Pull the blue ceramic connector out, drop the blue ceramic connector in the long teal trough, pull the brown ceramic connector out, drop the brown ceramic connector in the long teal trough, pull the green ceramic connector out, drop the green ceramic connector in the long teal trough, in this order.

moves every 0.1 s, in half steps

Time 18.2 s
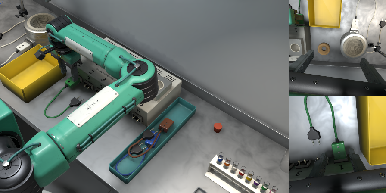C548 R436750492500600500423501564051e502688425 L410694541501600500429500571110e322670537

hold
hold
hold
hold
R500520496
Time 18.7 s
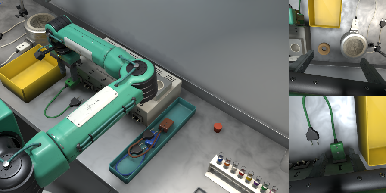C548 R436750492500600500423500564051e501688426 L410694541501600500429500571110e322670537

R502542493
R500548494
R500540496
R499524498
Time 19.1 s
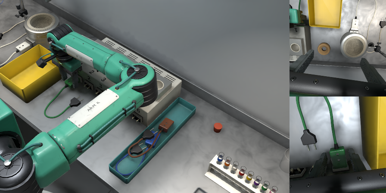C548 R436759491500600500423500564051e502693426 L410694541501600500429500571110e322670537

hold
hold
R500498496500500500460
R501498497500500500460
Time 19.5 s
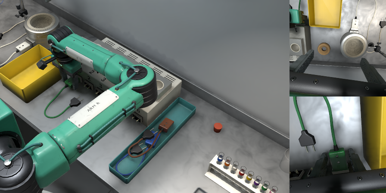C548 R436761491500600500423500564039e501694426 L410694541501600500429500571110e322670537

R501498497500500500461
hold
R499498496
R490498487
R482498475
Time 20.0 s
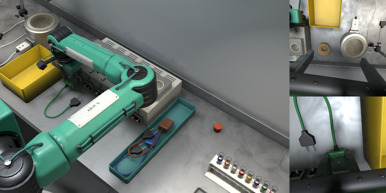C548 R436761491501600501423500564034e502694426 L410694541501600500429500571110e322670537

R470498462
R466496457
R481496473
R496498491501500502500
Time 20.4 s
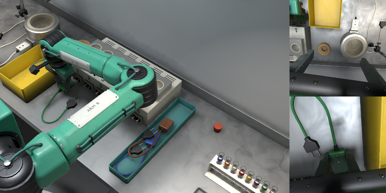C548 R431760485501600500423500564034e502693426 L409693541501600501429500571110e322670537

hold
hold
R499498498
R499492498
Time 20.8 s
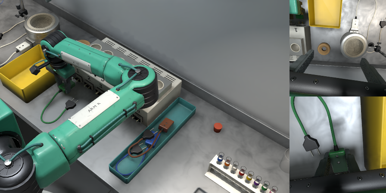C548 R431761485500600500423500564034e502694426 L410694541501600500429500571110e322670537

R501474497
R505450496
R509422496
R511400496
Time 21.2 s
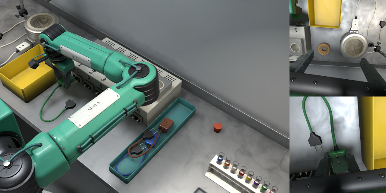C548 R432751485500600500423500563034e503688425 L410694541501600500429500571110e322670537

R511390496
R513390495499498498500
R513388495
R515390494
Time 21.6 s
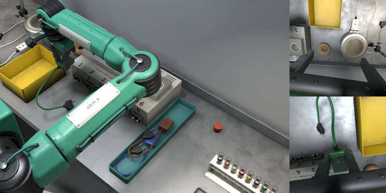C548 R435727485501600501422500563034e503676422 L410694541501600500429500571110e322670537

R525394492e501446480
R537398490e508450471
R555404487e516460464
R571418483498498501500e523472459
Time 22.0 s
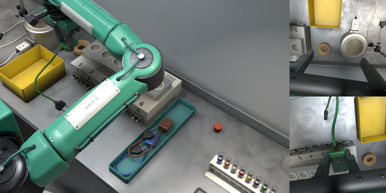C548 R442706483501600501422500563034e505665415 L409694541501600500429500571110e322670537

R586436479e527464444
R594456478500500500500e531464436
R603470477e535484437
R606484475e536506445
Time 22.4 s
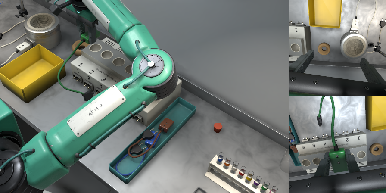C548 R463695479500600500422500562034e512659402 L410694541501600500429500571110e322670537

R607496477e530498441
R607498477e524490441
R606496475e524502447
R606498475e525514454
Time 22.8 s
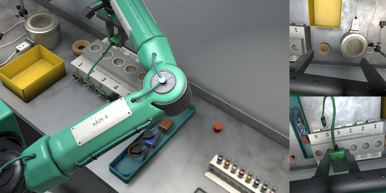C548 R486695475500600500422500562034e518659389 L410694541501600500429500571110e322670537

R608500475e523516459
R608502475e519518467
R606506475e517520467
R604516476e515520473
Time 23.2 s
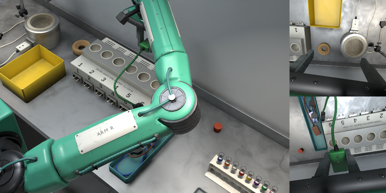C548 R509696470500600500422500562034e523663380 L410694541501600500429500571110e322670537

R597532479
R585552482
R556578484
R527596487500500500500
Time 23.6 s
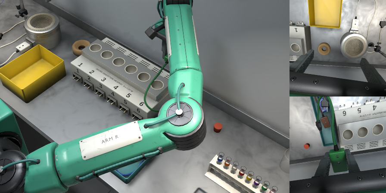C548 R527707466500600500422500562034e527670374 L410694541501600500429500571110e322670537

R518602484504500505500
R522602479508500510500
R528598474509500512500
R530600473509500512500
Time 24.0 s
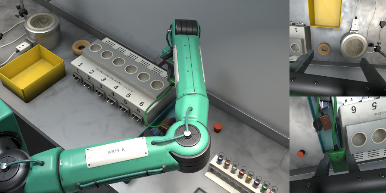C548 R532730463494600504422493562034e530683367 L410694541501600500429500571110e322670537

R524600478508500510500
R515598483507500506500
R507586491
R502570495
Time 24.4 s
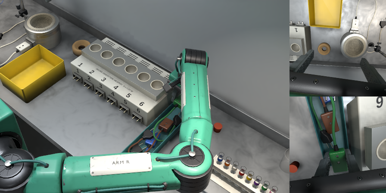C548 R536751459489599509422486562034e532694362 L410694541501600500429500571110e322670537

R499556498
R497542499500500500514
R497520499500500500507
R499506498
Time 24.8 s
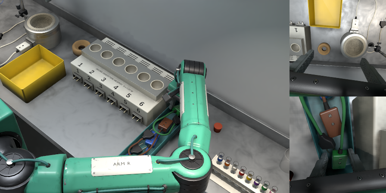C548 R536760459489599508423486562041e532698362 L410694541501600500429500571110e322670537

R499498498
hold
hold
hold
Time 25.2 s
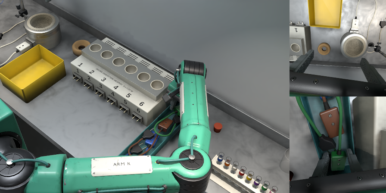C548 R536760459489599508423486562041e532699362 L410694541501600500429500571110e322670537

hold
R499480498
R499460498
R497436499
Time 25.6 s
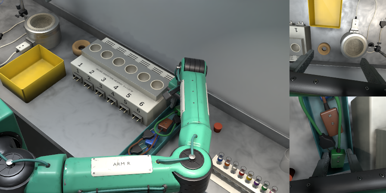C548 R536756459489599509423486562041e532697362 L410694541501600500429500571110e322670537

R496420495500500500539
R490412487
R482410477499500498500e499460487
R472420462495500493500e498456479
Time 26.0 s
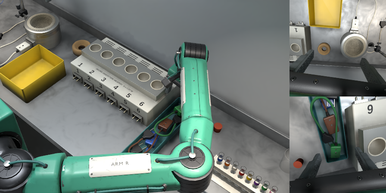C548 R534739457490599508422487562080e532690359 L410694541501600500429500571110e322670537

R464428447492500490500
R459442441491500488500
R459452441491500488500
R466466453493500492500
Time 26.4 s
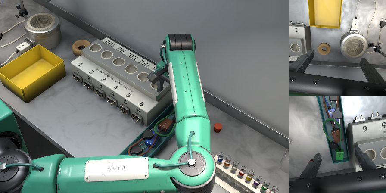C548 R526726445498600503422497562080e531682351 L410694541501600500429500571110e322670537

R476478466494500496500
R486488482
hold
hold
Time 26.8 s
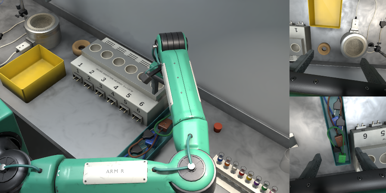C548 R523723441500600500422500562080e531681349 L410694541501600500429500571110e322670537

hold
hold
hold
hold
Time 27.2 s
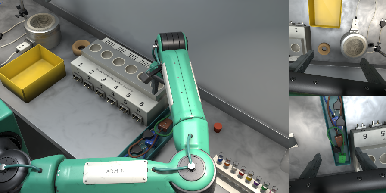C548 R523723441500600500422500562080e531681349 L410694541501600500429500571110e322670537

hold
hold
hold
hold
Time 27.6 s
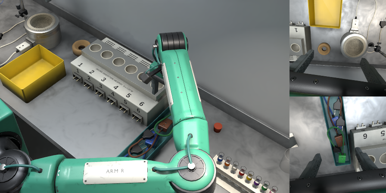C548 R523723441500600500422500562080e531681349 L410694541501600500429500571110e322670537

done
